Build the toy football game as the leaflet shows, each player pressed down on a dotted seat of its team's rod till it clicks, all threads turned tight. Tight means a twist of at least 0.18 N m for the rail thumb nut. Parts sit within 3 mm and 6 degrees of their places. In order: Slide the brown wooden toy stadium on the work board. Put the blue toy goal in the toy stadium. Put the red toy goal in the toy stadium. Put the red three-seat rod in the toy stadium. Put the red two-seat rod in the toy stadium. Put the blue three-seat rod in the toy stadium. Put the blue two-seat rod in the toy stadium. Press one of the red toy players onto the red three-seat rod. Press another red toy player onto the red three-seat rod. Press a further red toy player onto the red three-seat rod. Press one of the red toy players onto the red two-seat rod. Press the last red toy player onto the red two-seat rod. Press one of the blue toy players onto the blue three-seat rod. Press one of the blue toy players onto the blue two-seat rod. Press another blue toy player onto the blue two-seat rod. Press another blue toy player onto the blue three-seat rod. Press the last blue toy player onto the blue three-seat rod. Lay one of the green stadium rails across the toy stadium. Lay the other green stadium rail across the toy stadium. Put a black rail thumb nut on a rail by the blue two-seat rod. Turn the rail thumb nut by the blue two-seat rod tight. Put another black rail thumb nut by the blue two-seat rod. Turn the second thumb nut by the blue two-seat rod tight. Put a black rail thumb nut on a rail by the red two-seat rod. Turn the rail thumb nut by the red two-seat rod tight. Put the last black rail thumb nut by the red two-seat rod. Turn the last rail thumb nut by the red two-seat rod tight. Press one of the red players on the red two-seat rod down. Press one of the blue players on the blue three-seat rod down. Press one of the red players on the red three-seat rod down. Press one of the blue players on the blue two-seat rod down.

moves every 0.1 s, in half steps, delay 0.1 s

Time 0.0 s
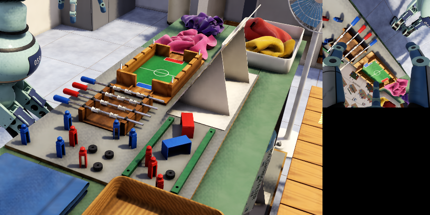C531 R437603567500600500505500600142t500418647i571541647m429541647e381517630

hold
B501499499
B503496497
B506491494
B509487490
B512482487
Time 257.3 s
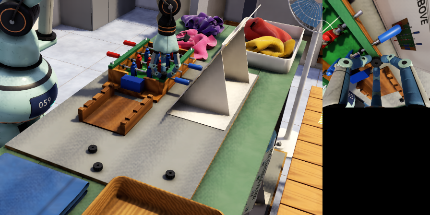C531 R510655566500600500520500402025t500479646i517511646m483511645e446533561

R500498500498384500500
R500500500498384500500
R500500500500386500500t500499501i502501501m498500501
R500500500500386500500t500498501
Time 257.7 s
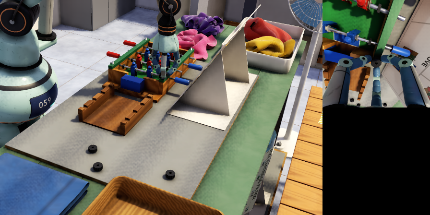C531 R510655566500600500592500460027t500479646i518511646m482512645e446533561

R500500500500384500500m498500501
R500500500500384500500i501501500
R500500500500384500500t500499500
R500500500498386500500
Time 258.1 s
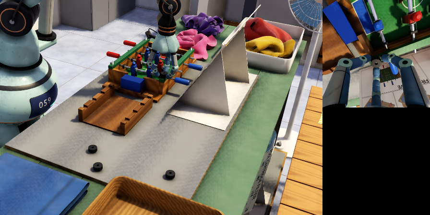C531 R510655566500600500594500534030t500477646i520512647m480512646e446533560

R500500500498384500500i501500500
R500500500500386500500
R500500500500384500500
R500500500500384500500
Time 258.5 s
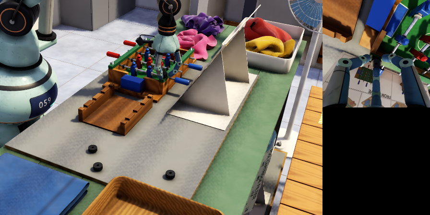C531 R510655566500600500536500593031t500476646i521512646m480512646e446533560

R500500500500384500500
R500500500500384500500
R500500500498384498500
R500500500498384498500
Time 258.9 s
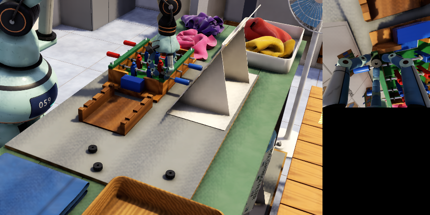C531 R510655566500600500452500588031t500476646i521512646m480512646e446533560

R500500500500384500500
R500500500500392500500
R500500500500434500500
R500500500500476500500
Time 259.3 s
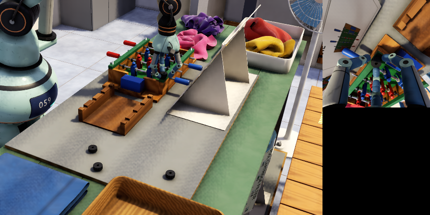C531 R510655566500600500403500523031t500476646i521512646m480512646e446533561

hold
hold
R500500500500502500500t500505500i496498500m504498500
R500500500500504500500
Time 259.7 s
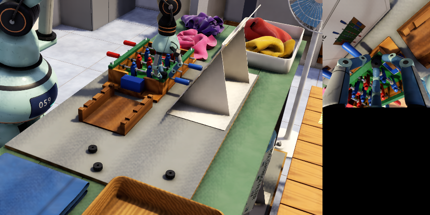C531 R510655566500600500401500512031t500476646i521512646m480512646e446533560

R500500500500506500500t500505500i496498500m504498500
R500500500500510500500t500501500i499499500m501499500
R500500500500528500500t500508496i490494495m510494495
R500500500500552500500t500515492i481489489m519489489
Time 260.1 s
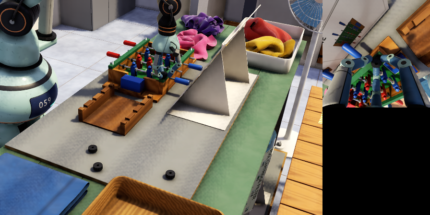C531 R510655566500600500401500517023t500481647i518510647m483510647e446533560

R500500500500580500500t500517491i478489486m521487486
R500498500500602500500i479490487m519488487
R500498500500612500500i479491488
R500498500500614500500m520487487
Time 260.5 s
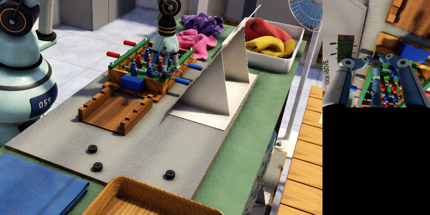C531 R510655566500600500425500566019t500483645i516508645m485509645e446533560

R500498500500614500500t500516492i478491487
R500498500502616500500
R500498500502616500500
R500498500500614500500
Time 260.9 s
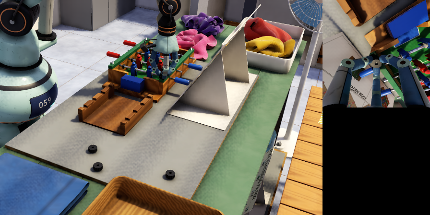C531 R510655566500600500512500599019t500483645i516508645m485509645e446533560

R500498500500614500500
R500498500502614500500
R500498500502616500500
R502498500500616500500
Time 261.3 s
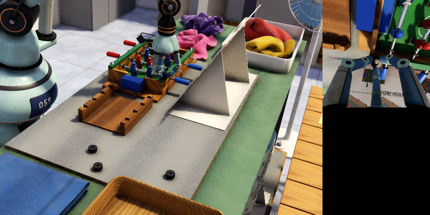C531 R510655566500600500576500565019t500483645i516508645m485509645e446533560

R502498500500614500500i478492488m519486487
R500496500502614500500
R500498500502616500500
R500498500500614500500
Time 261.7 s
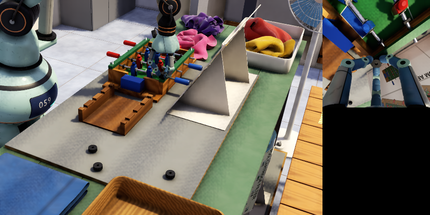C531 R510655566500600500597500474019t500483645i515508645m485509645e446533561

R500496500500616500500
R500498498500616500500
R500498498502612500500
R500496500502614500500
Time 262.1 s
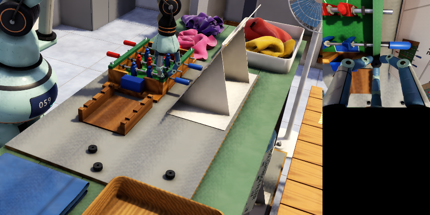C531 R510655566500600500544500410019t500483645i515508645m485508645e446533561

R498496500500616500500
R498498500500614500500
R498498500500614500500
R498496500500614500500
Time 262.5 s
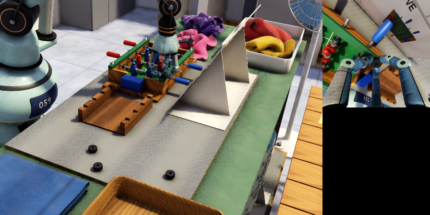C531 R510655566500600500471500404019t500483645i515508645m485509645e446533560

R500496500500616500500
R500498500500606500500
R500496500500566500500
R500496500500524500500
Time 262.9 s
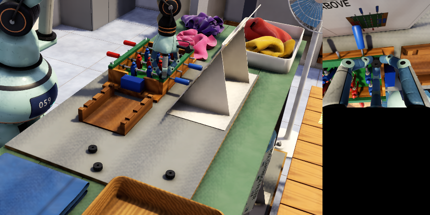C531 R510655566500600500409500458019t500483645i515508645m484509645e446533560

hold
hold
Rt500515492i479492488
hold
R498494502
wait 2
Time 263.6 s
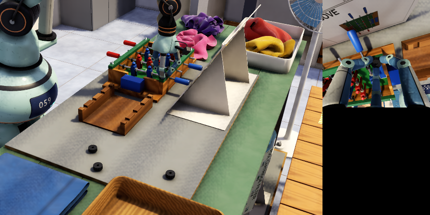C531 R510655566500600500405500468019t500483645i515509645m484508645e446533560

R500494502500498500500t500512495i484494492m516490491
R500494502500492500500t500504498i494498497m506497497
R500494502500476500500t500499500i501500500m499500500
R500494502500454500500t500497500i503501500m497501500
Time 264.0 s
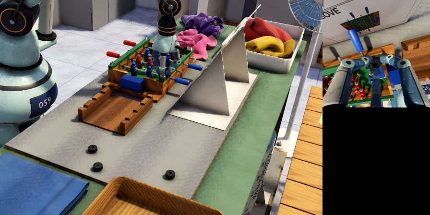C531 R510655566500600500407500463021t500482646i516510646m484509646e446533561

R498496502500422500500t500497500m498501500
R498500500500398500500
R500502498500388500500
R500500500500386500500
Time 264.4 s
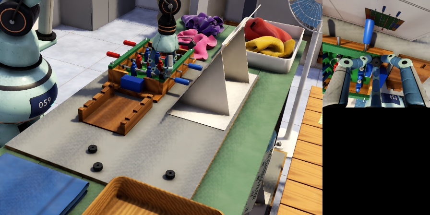C531 R510654566500600500455500411026t500479646i518511646m481510646e446532561

R500500500500388500500i501500500m499501500
R500500500500386500500t500498500i501501500
R500500500500386500500i502501500m499501500
R500500500500386500500m499501500
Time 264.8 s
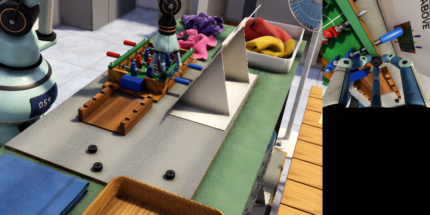C531 R510654566500600500537500407029t500478646i519511646m481511646e446532561

R500500500500386500500t500499501i501501501
R500500500500386498500
R500500500500386498500
R500500500498386500500
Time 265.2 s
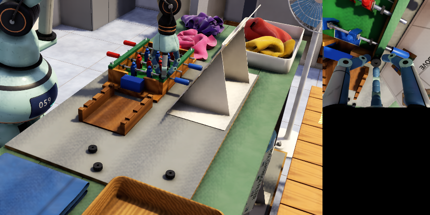C531 R510654566500600500591500458031t500477647i520512647m480511646e446532561

R500500500498388500500
R500500500500386500500
R500500500500386500500
R500500500500388500500
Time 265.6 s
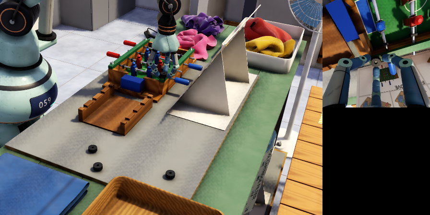C531 R510654566500600500592500540031t500477647i520512647m480511646e446532561

R500500500498386500500
R500500500498386500500
R500500500500386500500
R500500500500386500500
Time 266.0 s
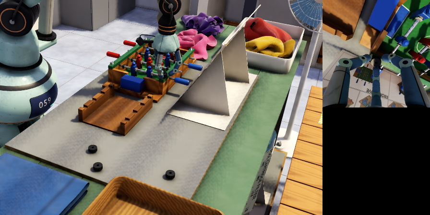C531 R510654566500600500531500595031t500477647i520512647m480511646e446532561

R500500500500388500500
R500500500500386500500
R500500500500386500500
R500500500500394498500
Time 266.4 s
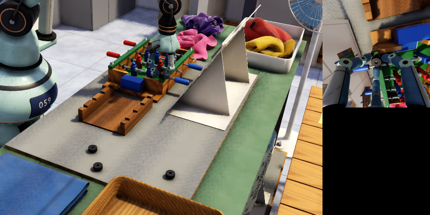C531 R510654566500600500448500585031t500477647i520512647m480511646e446533561

R500500500500434498500
hold
R500500500500496500500
hold
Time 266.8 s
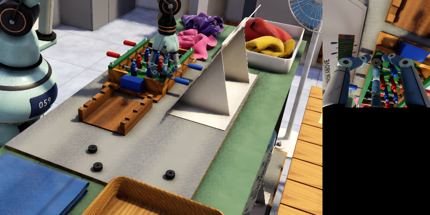C531 R510654566500600500419500558031t500477647i520512647m480511646e446532560

hold
hold
hold
R500502500
R500504500
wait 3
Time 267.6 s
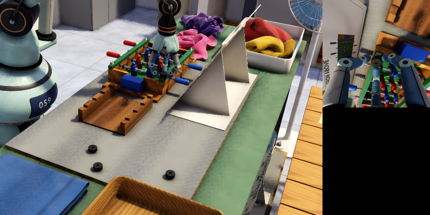C531 R510655566500600500419500559031t500477647i520512647m480511646e446533560

R500500500498502500500t500506500i495497500m504498501
hold
R498500500498504502500t500506500i495497500m504498500
R498500500500510502500t500502499i497498499m503498499
R500500500500530500500t500507496i491495495m509495495
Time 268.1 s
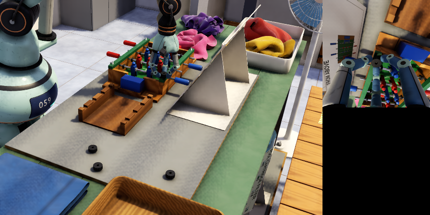C531 R510655566500600499421500561023t500481647i517510647m483510647e446533561

R500500500500552500500t500511494i486492492m514492492
R500498500500578500500i487493493m512492493
R500498500500600498500t500512494i485492491m514491492
R500498500500610498500t500515493i482490489m516489490
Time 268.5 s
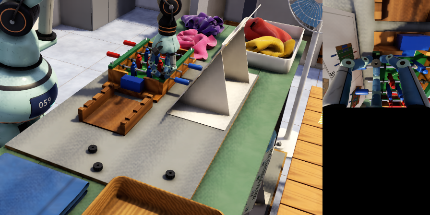C531 R510655566499600499447500585020t500482646i515509646m485510646e446533561

R500498500500612500500t500517492i480488487m519487488
R500498500500610500500t500519490i478486485m522486485
R500498500500612500500t500520489i477485484m523485484
R500498500500612500500
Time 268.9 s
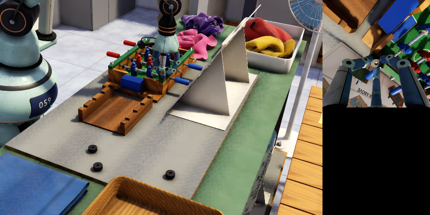C531 R510655566500600499527501596019t500483646i515509646m485509646e446533561

R500496500500612500500m522485485
R498496500500610498500
R498498500500612498500
R500498500500612500500
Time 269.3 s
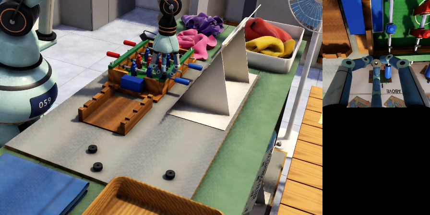C531 R510655566500600499589501545019t500483646i515509646m485509646e446533561

R500496500500610500500
R500496500500612498500
R500496500500612498500m521484485
R500496500500614500500
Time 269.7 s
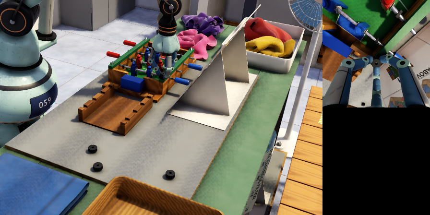C531 R510655566500600499594500465019t500483646i515508646m486510646e446533561

R500498502500612500500
R500496502500610498500t500519490i475488485m519482486
R500496502500612498500
R502496500500614498500i473491484m516480486
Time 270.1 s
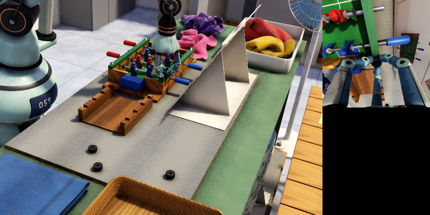C531 R509655566499600499537500407019t500483646i518506646m488511645e446533561

R504498500500604500500t500518490i471494484m513481488
R504498500500566500500i470498485m510482490
Rt500517491i471501486m510479489
Ri472503487m510477489
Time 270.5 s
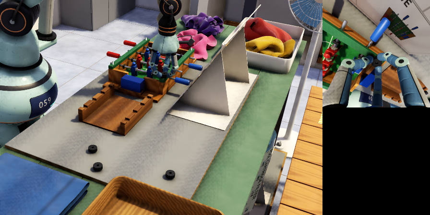C531 R510655566499600500469500405018t500484645i518500645m490513645e446533561

Rt501516491i472504486m509475488
R498498498500506500500i471505487
R498498498500530500500t501517491i471506486m509474487
R498498498500550500500t501517491i470506486m510473487
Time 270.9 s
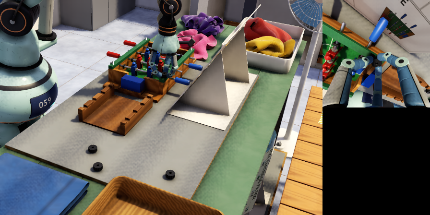C531 R510655566500600500464500407018t500484645i518501645m489513645e446533561

R498498498498538500500t501517491i469507486m510472487
Rt501518491i469508486
Rt501517491m510472486
Rt501517491i470508486
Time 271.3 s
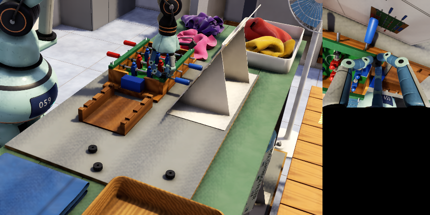C531 R510655566499600499446499416018t500483645i517500645m489513645e446533561

Rt501513494i477504490m510479490
Rt500505498i493500498m504494498
Rt500499500i501501500m499500500
Rt500497500i502503500m497501500
Rt500496500i503504500m494502500
R500498500500502500500t500493500i505508501m491501501
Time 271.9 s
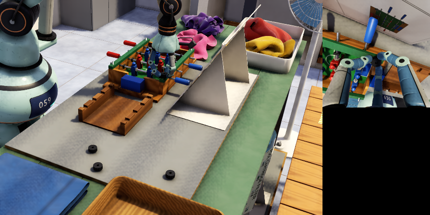C531 R510655566500600499445499416024t500480646i520500645m488514645e446533561

Rt500493500i504511501m492499501
R500500500t500496500i501509501m494498501
hold
Ri499502500
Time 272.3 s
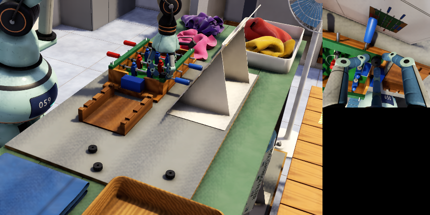C531 R510655566500600499445499417036t500474646i523512647m479513646e446533561

Rm499500500
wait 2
R498480500i500501500m499500500
R496462494500496500500
R486470471500492500500
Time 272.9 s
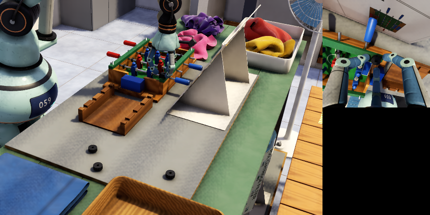C531 R510652566500600499445499416036t500474646i523513646m478513646e445532561

R476488440500488500500
R464498411500480500500
R455500393500474500500
R450500384500468500500
